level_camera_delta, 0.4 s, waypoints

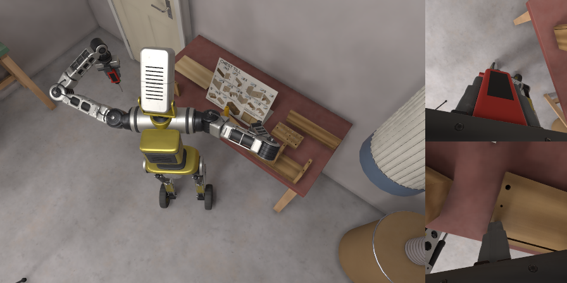R 213 1533 712, 1 100 0, 99 -1 -14, 0. L -546 1189 967, 1 100 -1, 98 -1 19, 42. Base. Camera 1580, -2 90 43, 100 2 0

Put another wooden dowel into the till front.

R503491501499500501501 L502497500500500500490 B500500500
